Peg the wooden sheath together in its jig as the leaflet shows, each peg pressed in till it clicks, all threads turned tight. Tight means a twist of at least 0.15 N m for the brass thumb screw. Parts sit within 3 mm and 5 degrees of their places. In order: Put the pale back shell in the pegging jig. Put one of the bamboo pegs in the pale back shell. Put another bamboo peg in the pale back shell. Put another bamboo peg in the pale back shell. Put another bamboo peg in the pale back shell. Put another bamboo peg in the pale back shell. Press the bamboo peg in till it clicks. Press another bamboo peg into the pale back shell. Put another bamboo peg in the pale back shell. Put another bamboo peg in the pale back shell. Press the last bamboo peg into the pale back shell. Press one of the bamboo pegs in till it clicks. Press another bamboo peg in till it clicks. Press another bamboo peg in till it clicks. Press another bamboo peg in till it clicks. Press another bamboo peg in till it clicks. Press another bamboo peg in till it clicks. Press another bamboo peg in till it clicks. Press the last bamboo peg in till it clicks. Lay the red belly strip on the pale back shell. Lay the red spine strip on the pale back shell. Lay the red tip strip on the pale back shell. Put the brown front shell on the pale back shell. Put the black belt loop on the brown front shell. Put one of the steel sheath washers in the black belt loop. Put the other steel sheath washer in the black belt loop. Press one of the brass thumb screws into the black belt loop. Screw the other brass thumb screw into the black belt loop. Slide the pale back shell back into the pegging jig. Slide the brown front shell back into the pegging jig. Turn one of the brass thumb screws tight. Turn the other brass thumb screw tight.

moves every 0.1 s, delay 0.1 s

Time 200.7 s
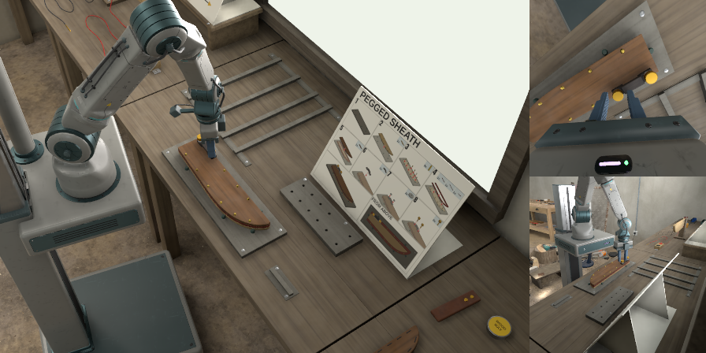C549 R452835564500600500480500598034e437700524

R500500499500447500500
R500500500500466500500
hold
R500500500500498500500
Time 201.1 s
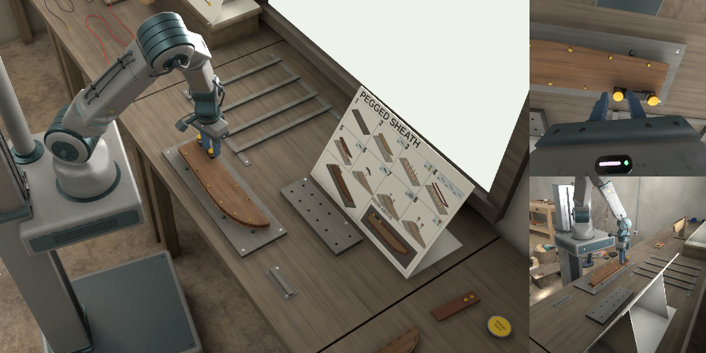C549 R452835564500600500427500568034e441703517

hold
hold
R499501500500500500493
R499503500500500500467
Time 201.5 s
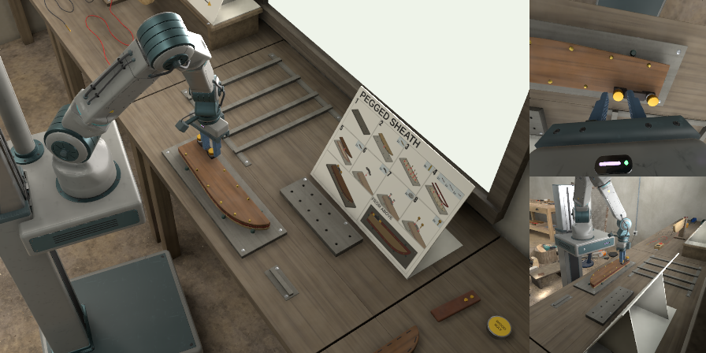C549 R452835564500600500427500568033e441703516

hold
hold
hold
R500502500500504500500
R500502500500523500500
